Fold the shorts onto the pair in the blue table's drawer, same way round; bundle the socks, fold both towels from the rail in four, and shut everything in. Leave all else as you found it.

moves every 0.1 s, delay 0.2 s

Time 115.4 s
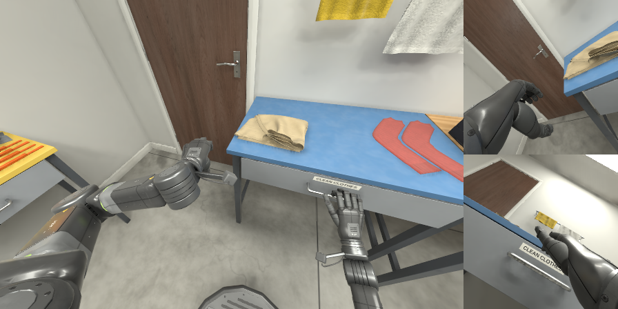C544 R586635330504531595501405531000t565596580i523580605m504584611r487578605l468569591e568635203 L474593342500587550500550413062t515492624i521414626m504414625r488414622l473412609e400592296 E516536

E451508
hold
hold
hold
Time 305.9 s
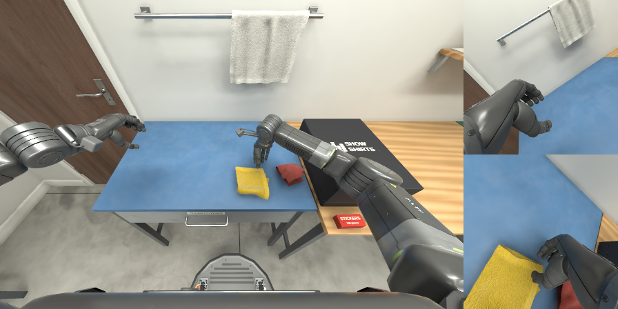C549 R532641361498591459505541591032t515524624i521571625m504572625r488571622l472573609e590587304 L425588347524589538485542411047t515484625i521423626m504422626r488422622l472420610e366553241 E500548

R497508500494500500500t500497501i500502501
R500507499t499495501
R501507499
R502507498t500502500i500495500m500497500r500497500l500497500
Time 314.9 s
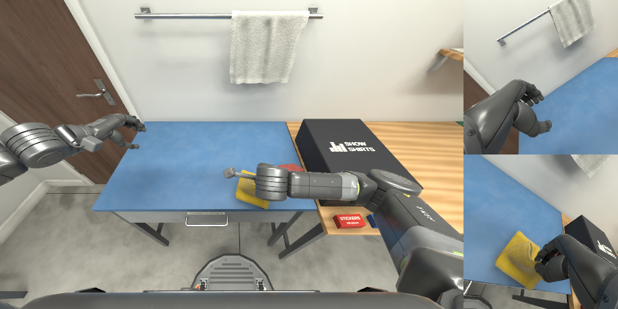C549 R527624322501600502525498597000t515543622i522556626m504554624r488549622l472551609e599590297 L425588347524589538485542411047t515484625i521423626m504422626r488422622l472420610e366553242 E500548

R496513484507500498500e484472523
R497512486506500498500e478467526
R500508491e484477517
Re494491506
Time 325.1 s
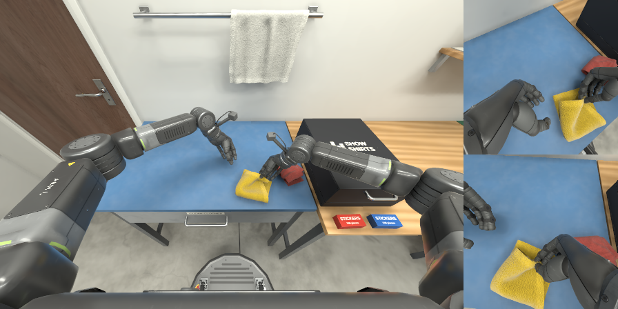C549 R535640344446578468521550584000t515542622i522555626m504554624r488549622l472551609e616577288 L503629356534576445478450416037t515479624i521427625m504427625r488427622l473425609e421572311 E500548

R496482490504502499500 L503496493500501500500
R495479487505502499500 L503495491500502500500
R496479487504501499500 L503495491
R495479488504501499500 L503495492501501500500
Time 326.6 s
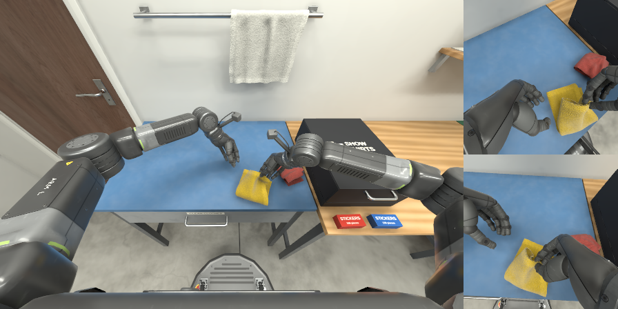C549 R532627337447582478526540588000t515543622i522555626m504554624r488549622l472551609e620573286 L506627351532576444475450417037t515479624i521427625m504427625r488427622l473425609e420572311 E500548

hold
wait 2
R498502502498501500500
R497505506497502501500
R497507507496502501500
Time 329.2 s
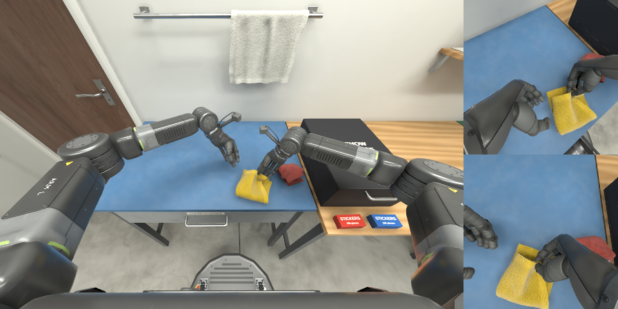C549 R533639347450579463529555578000t515543622i521555626m504554624r488549622l472551609e611576294 L506627351532576444475450417037t515479624i521427625m504427625r488427622l473425609e420572310 E500548

R506506504496493493500
R505509504496491491500
R504510504496490490500
R503509504496491491500
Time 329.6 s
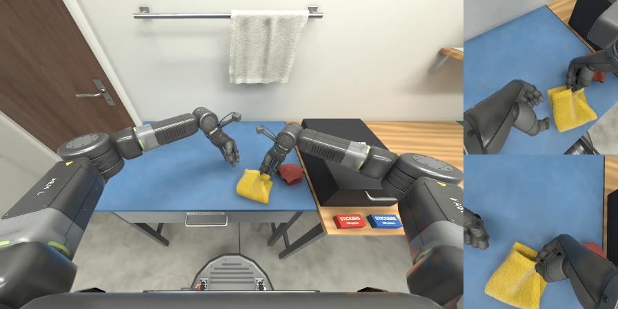C549 R536641348462580453527558577000t515543622i521555626m504554624r488549622l472551609e607575298 L506627351532576444475450417037t515479624i521427625m504427625r488427622l473425609e420572311 E500548

R501505502498495494500
hold
hold
R500499498
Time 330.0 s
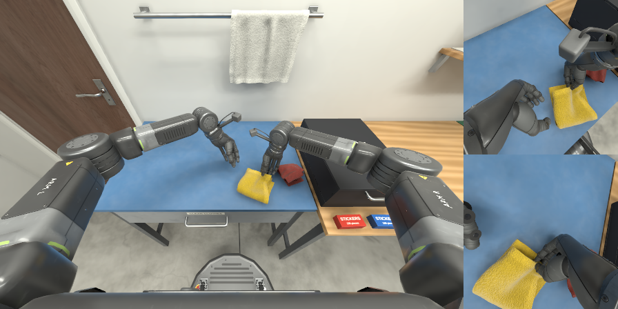C549 R538645350476581446525559577000t515543622i521555626m504554624r488549622l472551609e600575302 L506627351532576444475449417037t515479624i521427625m504427625r488427622l473425609e420571310 E500548

Rt502511496
R500499500t501505498i499495498m500501500r499504500l499505501
R501499501t500493501i499505499m500508501r500511500l499509501
R501498502t500485502i500511500m500513501r500514501l500516500
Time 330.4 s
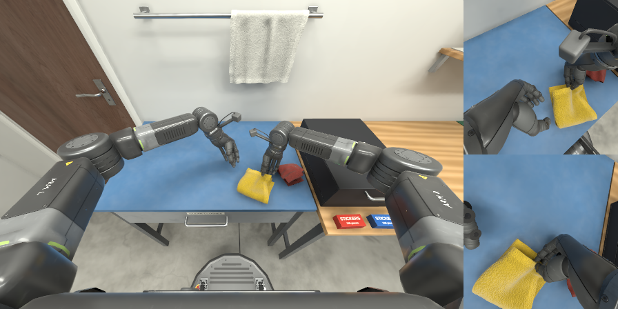C549 R538645350476581447525558577000t515542622i521555626m504554624r488550622l472551609e600575302 L506627351532576444475450417037t515479624i521427625m504427625r488427622l473425609e420572310 E500548

R500498502t500484502i500512500m500511501r501509500
R500498502r500509500l501508500
R500498502i500503500l500504500
R500498502t500499500l500502500
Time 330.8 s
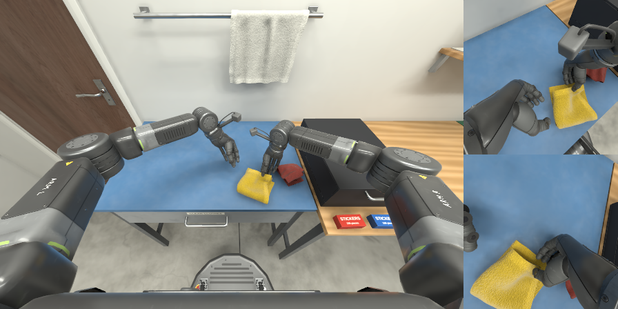C549 R538645351476581447525558577023t515528624i521566625m504566625r488563622l472567609e600575302 L506627351532576444475450417037t515479624i521427625m504427625r488427622l473425609e420572310 E500548

R500498501r500501500
R501497501
R501497502t500498500i500502500m500503500r500502500l500503500
R502496506t500495500i500505500m500505500r500505500l500505500
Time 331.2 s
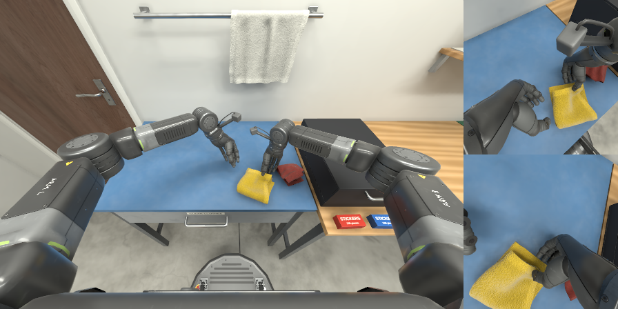C549 R538644352476581447525558577026t515526624i521568625m504567625r487568622l472570609e600575303 L506627351532576444475450417037t515479624i521427625m504427625r488427622l473425609e420572310 E500548

R503495509
R504494511
R503493510501499500500t500498500m500502500r500502500l500502500
R502485507504498500500t500494500i500505500m500506500r500506500l500506500
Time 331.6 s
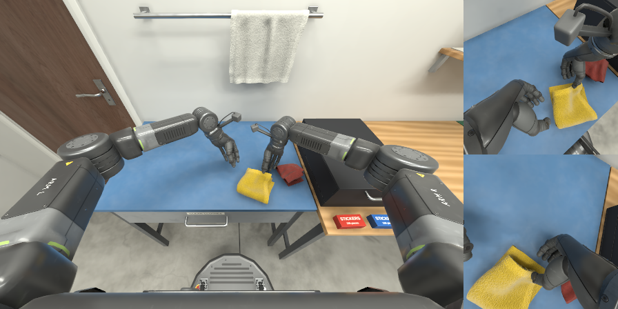C549 R539643354475581447525559577034t515522624i521572625m504572625r487572622l472574609e599574303 L506627351532576444475450417037t515479624i521427625m504427625r488427622l473425609e420572310 E500548

R501476503509497499500r500505500e509486499
R501471501511496498500t500496500
R500470501511496498500
R500471502511496499500
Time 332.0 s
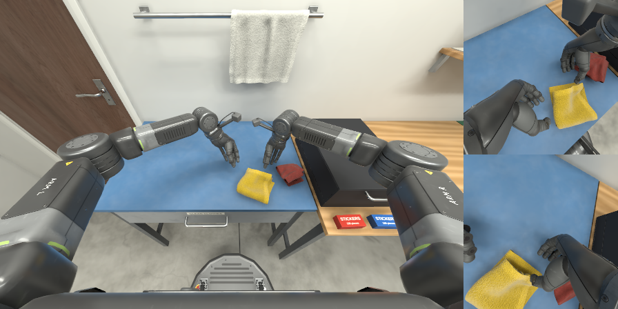C549 R541636358478585453522551583046t515517624i521577625m504577625r487578622l472580609e600571303 L506627351532576444475449417037t515479624i521427625m504427625r488427622l473425609e420572310 E500548

R500473501510496499500
R500483500506498499500
hold
hold
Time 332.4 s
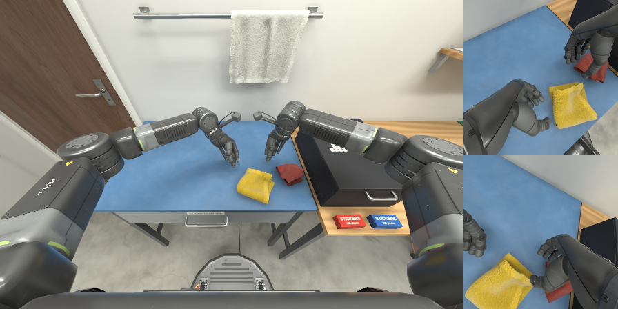C549 R541625360482592465519538591047t515516624i521577625m504578625r487578622l472580609e605566302 L506627351532576444475450417037t515479624i521427625m504427625r488427622l473425609e420572310 E500548

R500499499
R500496500501500500500 L499496500502500500500t500504500i500497500m500497500r500497500l500497500
R500481504506499500500 L495481505507499500500t500506500i500495500m500495500r500495500l500495500
R500465508510498499500 L490465510512498501500
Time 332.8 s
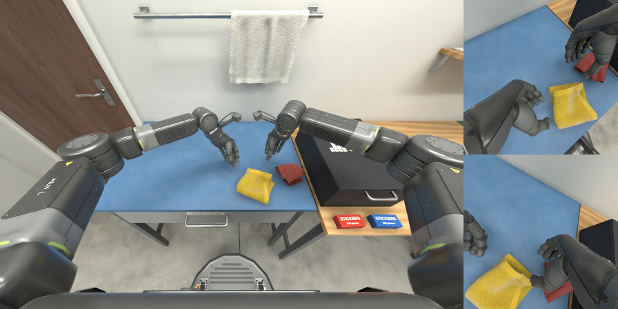C549 R541624360482592466519537591047t515516624i521577625m504578625r487578622l472580609e605565301 L506627351532576444475450417037t515479624i521427625m504427625r488426622l473425609e420572310 E500548

R500456510512497499500e505480499 L488455513515497501500
R499456510512497499500 L488455513516497501500
R500456511513498499500 L489456513516498501500e488474498
R500457511513498499500 L489457513515498502500
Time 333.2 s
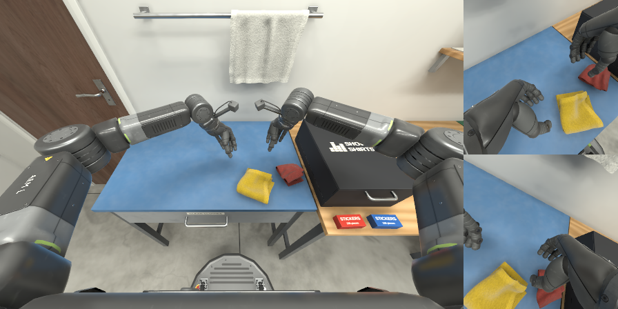C549 R542611364484596479516524596047t515516624i521577625m504578625r487578622l472580609e607560301 L502613357533585460479465409047t515484624i521422625m504422625r488422622l473420609e415565310 E500548

R501457511512497499500 L489457513515497502500
R501457511512497499500 L490457513515497501500
R500458510513498499500 L489457513515498501500
R500458510513498499500e502485498 L489457512516498502500
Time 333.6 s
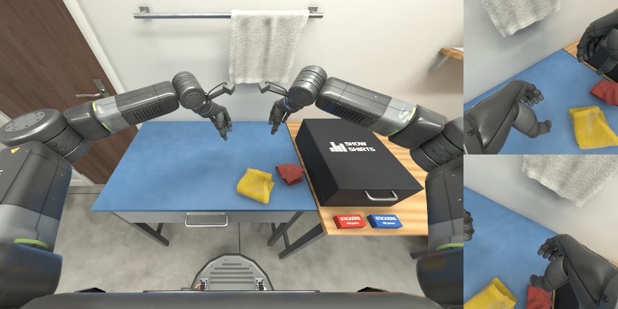C549 R542595369486599494513508599047t515516624i521577625m504578625r487578622l472580609e609553300 L498597363532592479482484403047t515484624i521422625m504422625r488422622l473420609e410555308 E500548

R500458510512497499500e500484499 L489458512516498502500e493481495
R501457511512497499500e500486499 L490457513515498501500e495480495
R500455513513498499500e498487500 L492454516514497501500
R499456515513498500500e498488500 L494455518514496501500
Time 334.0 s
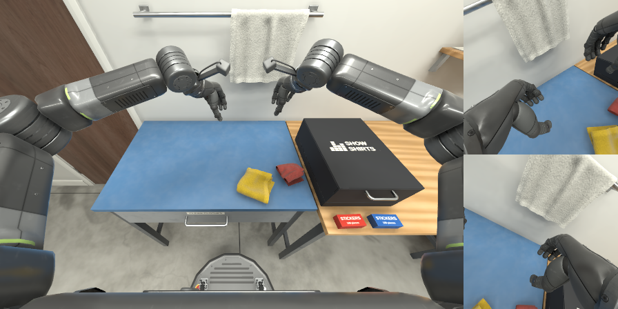C549 R542577375487598512509489599047t515516624i521577625m504578625r487578622l472580609e610547299 L494579369530595502486506401047t515484624i521422625m504422625r488422622l473420609e406547306 E500548

R499454517513497500500 L496452520514496501500
R500455516512498500500 L496453520513496501500
R499455516513498501500 L496452519513496501500
R499455516513498501500 L496453519514496502500
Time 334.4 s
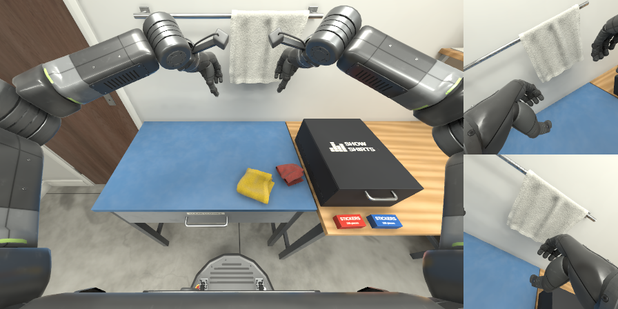C549 R542555383487594532505469595047t515516624i521577625m504578625r487578622l472580609e609542299 L491557380527593525491529405047t515484624i521422625m504422625r488422622l473420609e407540306 E500548

R499454516513498500500e493487502 L496452519514496502500e511482501
R499454516513498500500 L496453519514495501500e511482500
R499455516513498500500 L495453519514496501500e512484501
R499454516513498500500 L496452520514496501500e514485501
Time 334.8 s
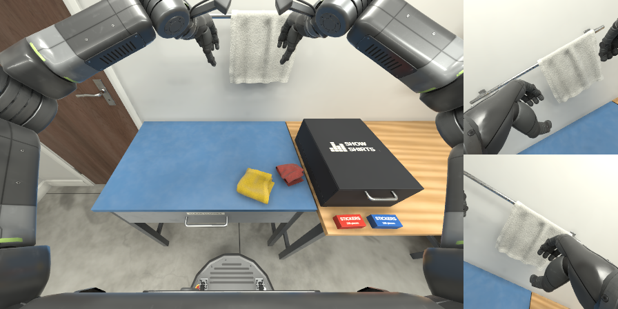C549 R542536391485586548502452588047t515516624i521577625m504578625r487578622l472580609e606537300 L489537389523587544495547412047t515484624i521422625m504422625r488422622l473420609e411532306 E500548

R499455516513498500500 L496453520513496501500
R499458515512498501500 L496456519513496501500
R499473508508498501500 L497472511509497500500
R500489502 L499490503504499500500
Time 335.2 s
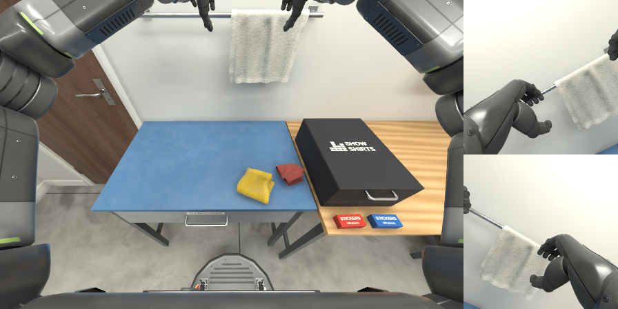C549 R542516399483576563500437577047t515516624i521577625m504578625r487578622l472580609e602532302 L487516399518577562499563422047t515484624i521422625m504422625r488422622l473420609e417525306 E500548

hold
L499499498
B501499500
L499499498 B507494500
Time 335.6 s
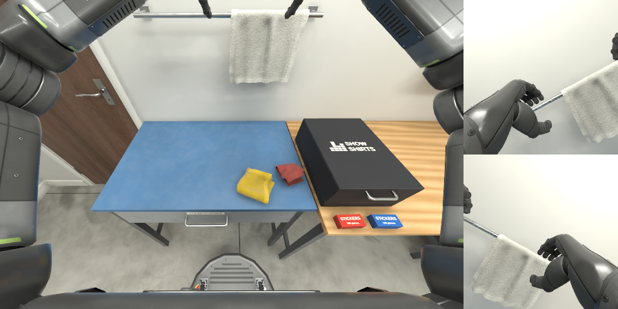C549 R542512401482573566499433574047t515516624i521577625m504578625r487578622l472580609e600531302 L487512401517573566500567426047t515484624i521422625m504422625r488422622l473420609e420524307 E500548

B517485500
B528474501
B537467501
B541464501
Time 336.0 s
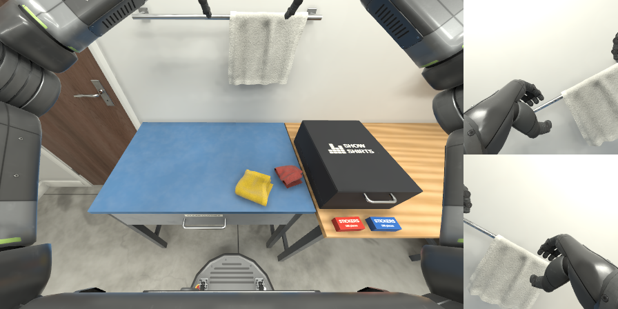C548 R542511402482573566499432574047t515516624i521577625m504578625r487578622l472580609e602531304 L486511402518573567501568426047t515484624i521422625m504422625r488422622l473420609e421524309 E500548

B540465500
B533471501
B522480501
B510491500
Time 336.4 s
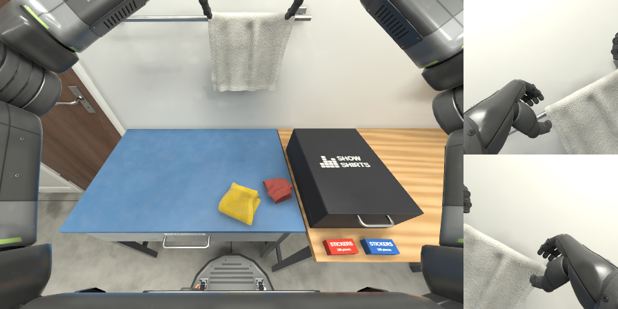C549 R542513402482573565500433575047t515516624i521577625m504578625r487578622l472580609e597531299 L486513401517574566500567425047t515484624i521422625m504422625r488422622l473420609e416524303 E500548

hold
hold
hold
hold
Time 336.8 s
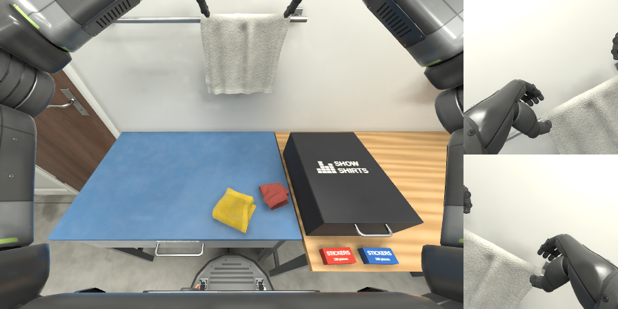C549 R541512400482573566499433574047t515516624i521577625m504578625r487578622l472580609e599530301 L485511400517573566500567426047t515484624i521422625m504422625r488422622l473420609e417524305 E500548

hold
hold
hold
hold
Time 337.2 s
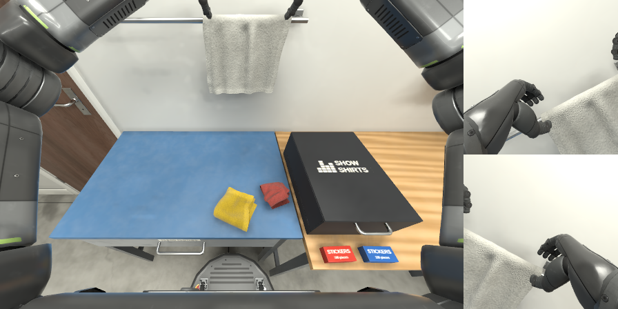C549 R542512402482573566499433574047t515516624i521577625m504578625r487578622l472580609e600531302 L487512401517573566500567426047t515484624i521422625m504422625r488422622l473420609e419524306 E500548

hold
hold
R500507507t500501500i500499500m500498500r500499500l500498500 L500507507t500498500i500501500r500502500l500501500
R501515514 L502515513t500493500i500503500m500502500
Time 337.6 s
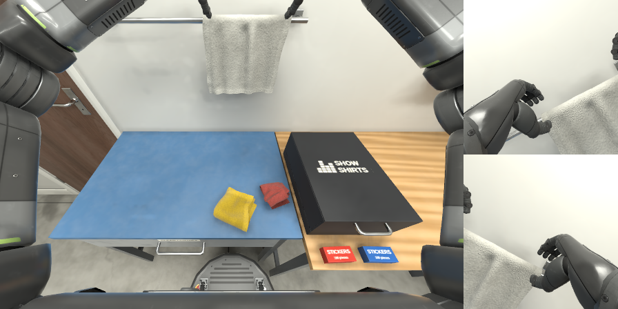C549 R542512401482573566499433574047t515516624i521577625m504578625r487578622l472580609e601531302 L486511401517573566500567426047t515484624i521422625m504422625r488422622l473420609e419524307 E500548

R501519517l500499500 L502519516t500498500i500501500m500501500
R501517515500501500500t500503500i500497500m500497500r500497500l500498500 L501516515t500494500i500503500m500502500r500503500l500504500
R500511509i500498500m500499500r500496500l500497500 L500511510t500501500i500501500m500501500
R500505504t501508499i500496499m500498499 L500505504t500497500i500503500
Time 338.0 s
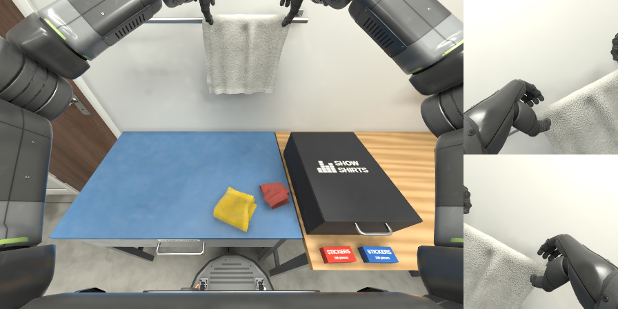C549 R542517406482573566499433574045t515517624i521577625m504576625r487577622l472579609e599534304 L487517406517573566500567426042t515480624i521424625m504424625r488423622l473421609e421527308 E500548

R499502502t500501500i500499500m500499500 L499503501t500501500m500502500
R499503502t500504500i500497500m500498500 L499503502t500498500m500501500
Rt500498500i500500501m500499500 L499502502t500493499i500504499m500502500
Rt500499500 Lt500501500i501500500
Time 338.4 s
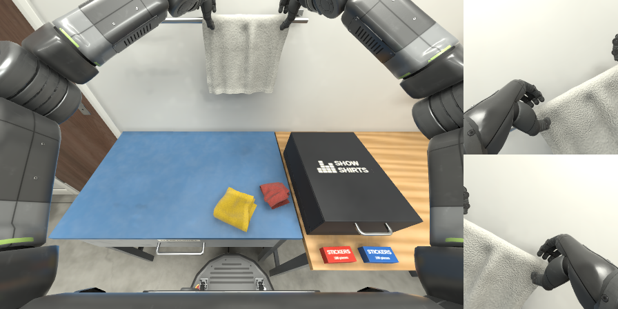C549 R542521410482573566500433574037t515522624i521573625m504574625r487573622l472576609e598536305 L487521409517573566500567426038t515479624i521427625m504425625r488426622l473425609e422529310 E500548

Ri500501500 Li500499500
Rt500502500i500496499m500498500r500497500l500497500 Lt500500501i500501500m500502500r500503500l500502500
Rt500504500i500494499m500496500r500494500l500495500 Lt500497500i500504500m500505500r500506500l500504500
Rt500504500i500495500m500496500l500495500 Lt500496500l500504500
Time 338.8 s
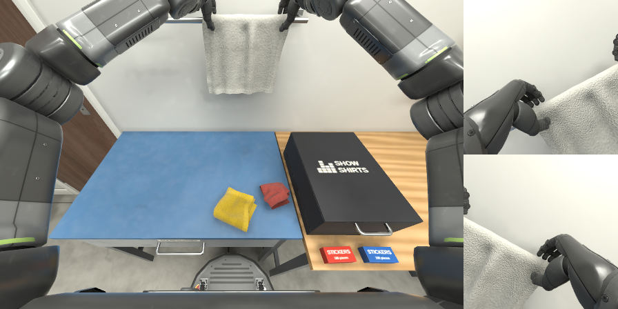C549 R542522410482573566500433574037t515521624i521573626m504573625r487573622l472576609e598536305 L487522410517573566500567426036t515478624i521428625m504427625r488426622l473425609e423530310 E500548

Rt500504500i500496500m500496500r500494500l500495500 Lt500495500i500504500m500505500r500506500l500504500
Rt500503500i500496500m500496500r500494500l500495500 Li500504500m500505500r500506500l500505500
Rt500503500i500496500m500496500r500494500l500495500 Lt500496500i500504500m500505500r500506500l500505500
Rt500504500i500496500m500496500r500494499l500495500 Lt500496500i500504500m500505500r500506500l500505500
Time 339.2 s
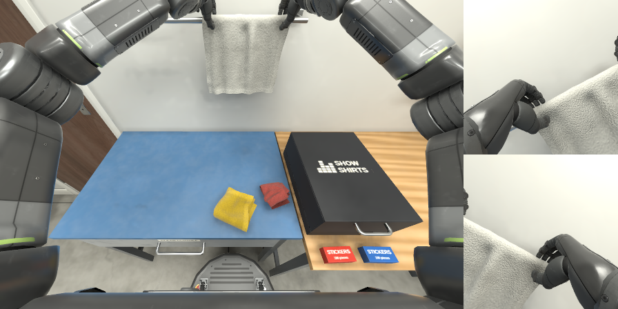C549 R542522410482573566500433574027t515526624i521567625m504568625r487566622l472569609e598536305 L487522410517573566500567426026t515473624i521433625m504433625r488433622l473430609e423530310 E500548

Ri500495500m500495500r500493499l500495500 Lt500496500i500505500m500505500r500507499l500505500
Rt500504500i500494500m500495500r500493499l500495500 Lt500495500i500505500m500506500r500507499l500505500
Rt500504500i500494500m500494500r500498499l500495500 Lt500494500i500506500m500507500r500503499l500505500
Rt500505500i500492499m500494499l500495500 Lt500497499i500507499m500503499l500506500
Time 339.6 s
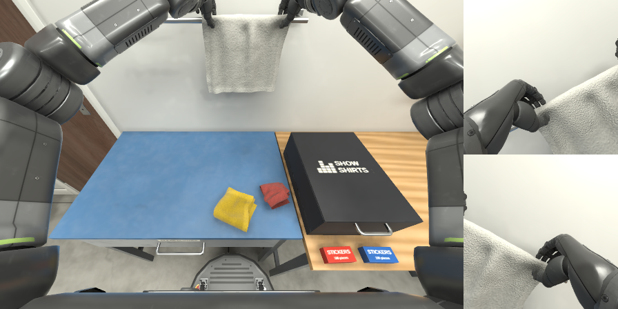C549 R542522410482573566500433574021t515529624i521564626m504565626r487564623l472564609e598536305 L487521410517573566500567426021t515471625i521436626m504436626r487437623l473436609e423529310 E500548

Rt500506500i500496499m500497499l500495500 Li500508499l500506500
Rt500507500l500495500 Lt500492498i499505499m501506498r500503499
Rt500506498i499492498m501495498l500498500 Lt500487498i499507498m501507498
Rt500510497i499489498m501493498l500499500 Lt501483496i499509497m500508498r501504499
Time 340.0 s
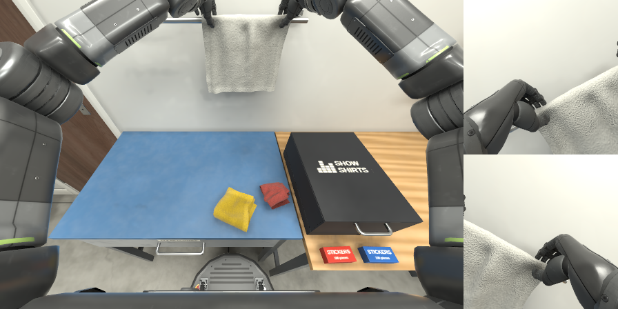C549 R542521410482573566500433574019t515529625i522563627m503564627r487564622l472556609e598536305 L487521410517573566500567426020t515472625i522438627m504437627r487437623l473444610e423529310 E500548

Rt501515495i499487496m501492497r501497499 Lm500508497
L500502499t501483495i499510497
hold
hold
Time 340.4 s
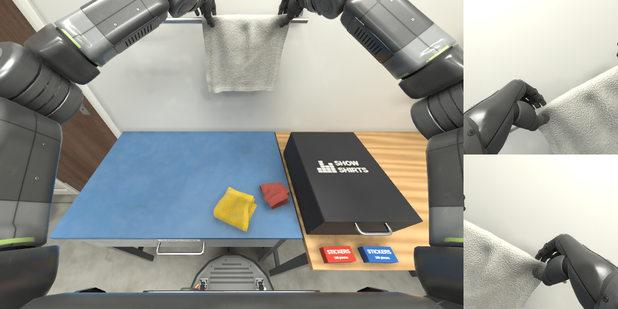C549 R542521410482573566500433574017t515531625i521562627m504564626r487563622l472555609e598536305 L487521410517573566500567426017t515470625i521438627m504437627r488437623l473445609e423529310 E500548

Li500509497
Lr500504498
hold
hold
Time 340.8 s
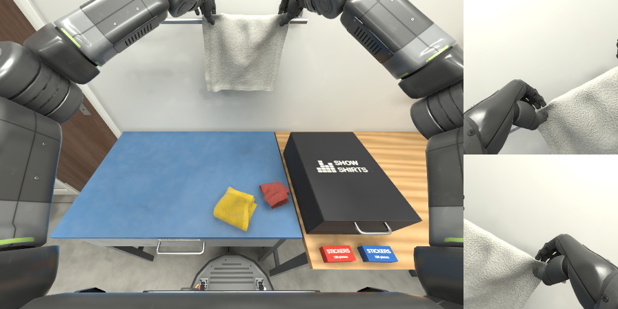C549 R542521410482572567500432574014t516533624i521561626m504563626r488563622l472555609e598536306 L487520410517572567500568426010t515464624i521442626m504438627r488438623l473445609e423529311 E500548

Lr500502499
hold
Lt501490497
hold
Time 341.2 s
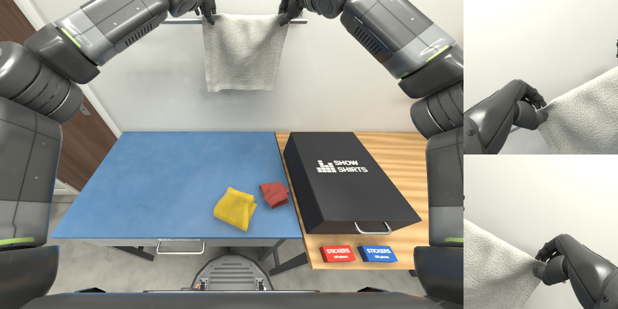C549 R542520410482572567500432574013t516534624i521561626m504563626r488563622l472555609e598536306 L487520410517572567500568426010t515464624i521442625m504438627r488438622l473445609e423529311 E500548

hold
hold
L499505502
R500504501 L499504501
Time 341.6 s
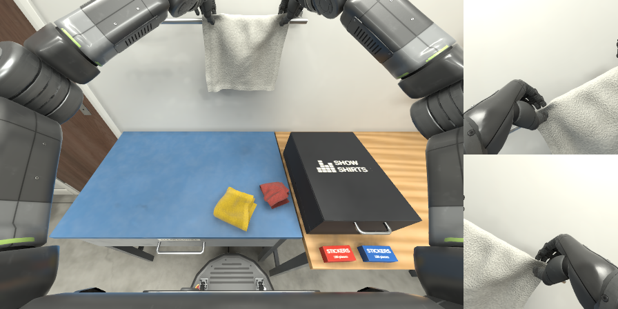C549 R542520410482572567500432574013t516534624i521561626m504563626r488563622l472555609e598536306 L487520410517572567500568426010t515464624i521442625m504438627r487438622l473445609e423529311 E500548

R500503500 L499503501
R500502500 L499502500
R500502499
R500502499 L500501499
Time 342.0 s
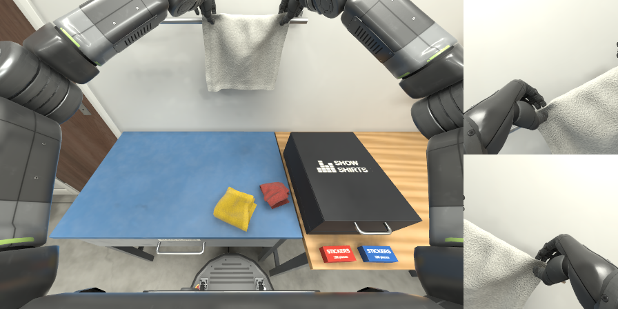C549 R542520410482573567500432574012t516535624i521560626m504563626r488562622l472555609e598536306 L487520410517573567500568426010t516464624i521442625m504438627r487438622l473445609e423529310 E500548

R500502499
R499501499 L500500498
R499500498
L499500497
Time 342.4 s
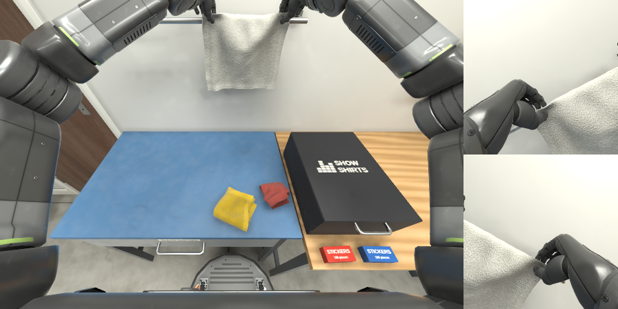C549 R542520409482573566500433574009t516536623i521559625m504562626r488562621l472555609e598536305 L487520409517573566500567426008t516463624i521442625m504439626r487439621l473445609e423529310 E500548

R500500497 L499499497
R500499497 L499499497
R500499497 L499499497l500501500
R500498497 L499499497
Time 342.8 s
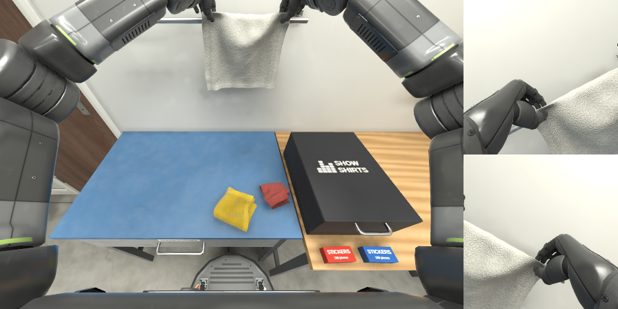C549 R542520408482573566500433574008t516537623i521558625m504562626r488561621l472555609e598535305 L487519408517573566500567426006t516462623i521442625m504441626r488440621l473445609e422529309 E500548

R500498497r500499500 L499499497
R499498497 L499498497
R499497496 L500496497
R500496495r500499500 L500495496m500503499
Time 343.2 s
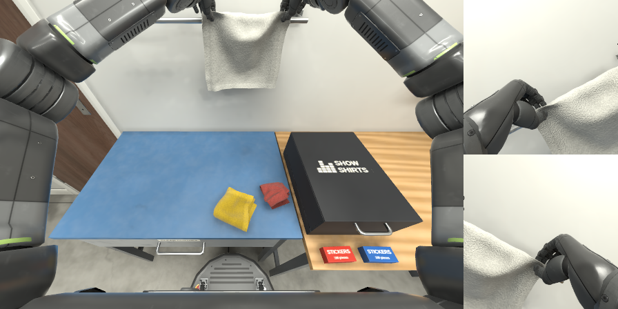C549 R542519408482573566500433574006t516538623i521557625m504560625r488561621l472555609e598535305 L487519407517573566500567426005t516462623i521442625m504443625r488440621l473446609e422528309 E500548

R500495495 L500495494
R500494495 L499495494
R499494494r500499500 L499494494t501492497i500506498
R499495495 L499494495
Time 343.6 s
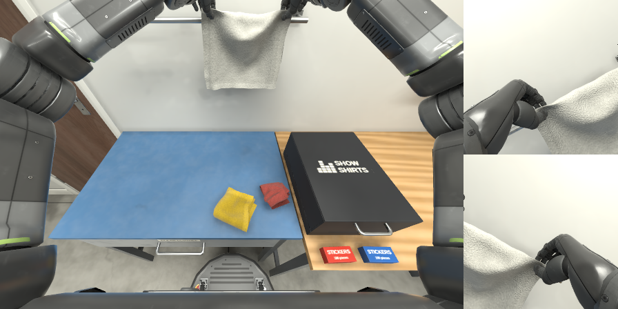C549 R542518406482573566500433574005t516538623i521557625m505558624r488560621l472555609e599535304 L487517406517573566500567426004t516461623i521442625m504443625r488440621l473446609e421528309 E500548

R499496496
hold
Rr500499500
hold
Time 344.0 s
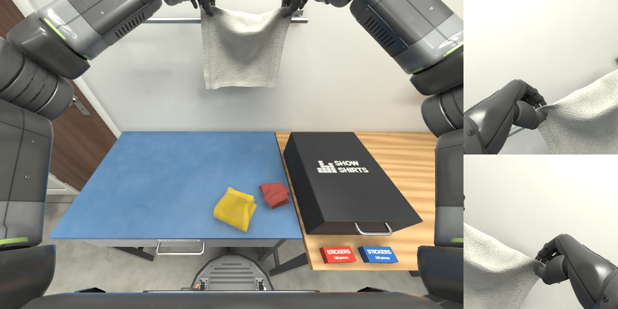C549 R542516405482573566500433574005t516538623i521557625m505558624r488559621l472555609e599534304 L487516405517573566500567426004t516461623i521442625m504443625r488440621l473446609e421527308 E500548

hold
hold
Rr500499500
hold
